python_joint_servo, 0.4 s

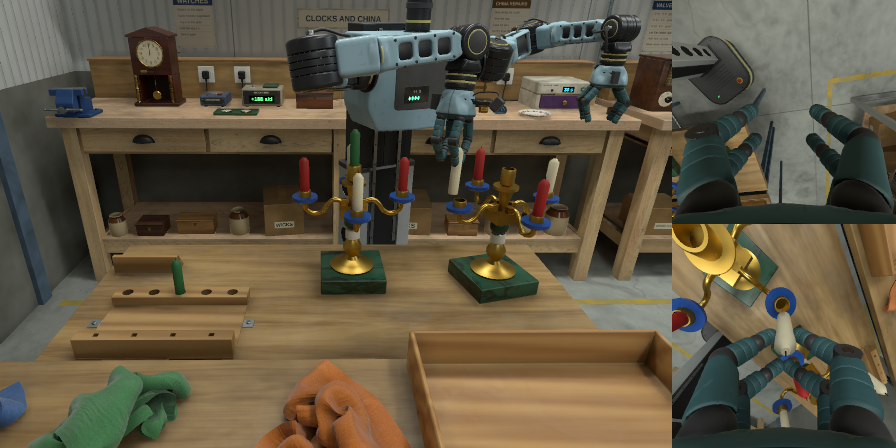R joints 98 40 -85 127 -85 102 -33, 359 -118 298, 10 -13 -99, 48 -86 17, 14, tips 18 -14 130, 19 16 131, -19 5 127, -19 -7 127. L joints 75 121 -63 126 -76 96 63, 261 471 312, 0 0 -100, 57 82 0, 52, tips 19 34 131, 19 -34 131, -19 -34 131, -19 34 131. Torso joints 721. Base. Camera 1092 -750 574, -81 41 -42, 45 89 1
right.servo_j([1.715, 0.702, -1.475, 2.219, -1.482, 1.781, -0.569])
right.gripper.move(0.014)
right.move_thumb(0.018, -0.014, 0.130)
right.move_index(0.019, 0.016, 0.131)
right.move_middle(-0.019, 0.005, 0.127)
right.move_ring(-0.019, -0.007, 0.127)
left.servo_j([1.311, 2.112, -1.107, 2.203, -1.321, 1.683, 1.098])
left.gripper.move(0.052)
left.move_thumb(0.019, 0.034, 0.131)
left.move_index(0.019, -0.034, 0.131)
left.move_middle(-0.019, -0.034, 0.131)
left.move_ring(-0.019, 0.034, 0.131)
torso.move(0.721)
base.move(0.000, 0.000, 0.000)

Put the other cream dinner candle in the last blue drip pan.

right.servo_j([1.699, 0.655, -1.498, 2.146, -1.513, 1.775, -0.597])
right.gripper.move(0.000)
right.move_thumb(0.018, -0.002, 0.126)
right.move_index(0.019, -0.005, 0.122)
right.move_middle(-0.019, -0.003, 0.123)
right.move_ring(-0.019, 0.001, 0.123)
left.servo_j([1.312, 2.114, -1.107, 2.205, -1.320, 1.684, 1.098])
left.move_ring(-0.019, 0.035, 0.131)
